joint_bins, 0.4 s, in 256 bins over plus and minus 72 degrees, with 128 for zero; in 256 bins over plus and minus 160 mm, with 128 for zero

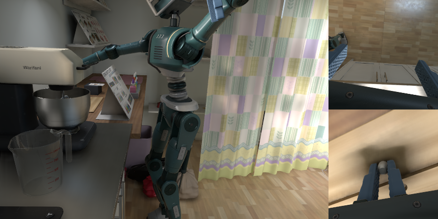R joints 76 40 -110 34 -74 57 20, 590 -485 879, 14 -6 -99, -45 -89 -1, 15. L joints 27 141 -27 80 -64 116 -59, 144 608 1383, -29 13 -95, 42 91 0, 110. Torso joints 496. Base. Camera 533 1240 1321, -34 -89 -30, -94 34 5

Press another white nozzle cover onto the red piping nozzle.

144 158 121 174 114 127 146 16 128 128 128 128 128 128 128 255 128 128 128 128
